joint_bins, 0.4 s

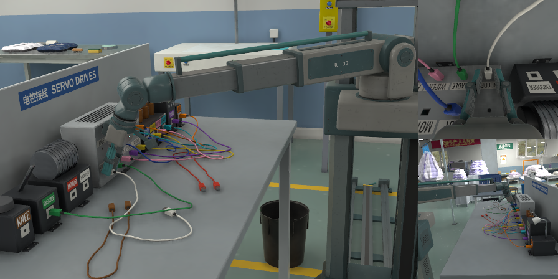R joints 54 87 158 159 -13 -69 39, 504 -715 53, 0 -37 -93, 100 0 0, 26. Torso joints 634. Base. Camera 1701 -56 537, -91 -28 -30, -28 96 -4

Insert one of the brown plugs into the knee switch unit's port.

127 135 125 125 128 121 130 69 128 128 128 128
